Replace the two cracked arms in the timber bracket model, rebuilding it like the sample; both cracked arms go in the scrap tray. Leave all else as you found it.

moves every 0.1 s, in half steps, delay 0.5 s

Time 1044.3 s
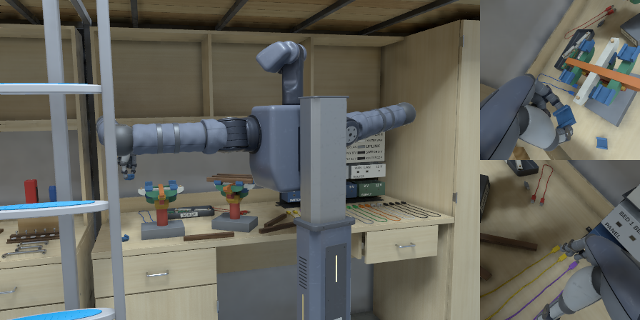C507 R577582691490596475434512574096t515488623i521606624m504606625r487607622l472604602e662504646 L392557629500600499475499403014t515474624i515433625m506456569r490459561l478460555e410518533

L587500537501470497500e483500560
L570502529501476497500
L544512517500486500500
L521524508500492500500
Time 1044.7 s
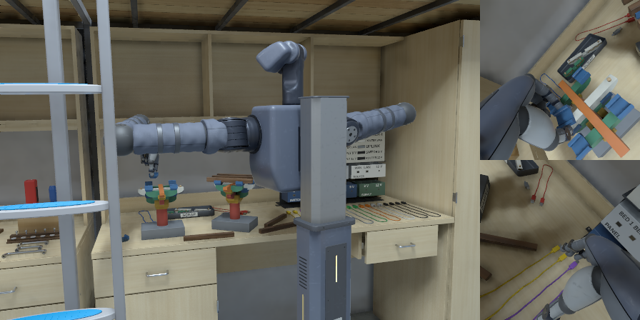C507 R577582691490596475434512574096t515488623i521606624m504606625r487607622l472604602e662504647 L416557639499600500502500400014t515474624i515433625m506456569r490459561l479460555e409517537

L508528502
L503524501
L500514500
hold
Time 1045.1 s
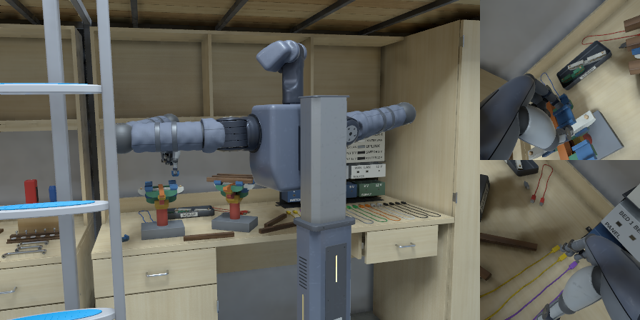C507 R577582691490596475434512574096t515488623i521606624m504606625r487607622l472604602e662504647 L434557646500600500521500402015t515474624i515433625m506456569r490459561l479460555e407518548

hold
hold
L500508500
L500518500
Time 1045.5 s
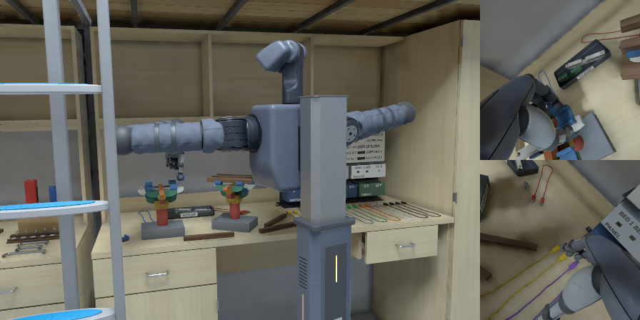C507 R577582691490596475434512574096t515488623i521606624m504606625r487607622l472604602e662504647 L436562647500600500523500403015t515474624i515433625m506456569r490459561l479460555e407519549

L500522500
L498518501
L499516498
L499514498
L500508500499500503500
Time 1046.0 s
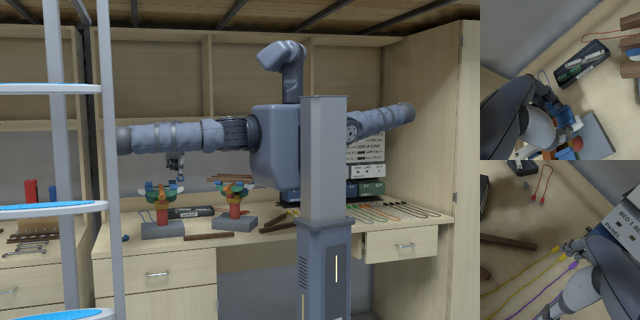C507 R577582691490596475434512574096t515488623i521606624m504606625r487607622l472604602e662504647 L436564647500600500523500403015t515474624i515433625m506456569r490459561l479460555e407520549

hold
L500500500500500500500
L500500500
Lt501497500i500503500
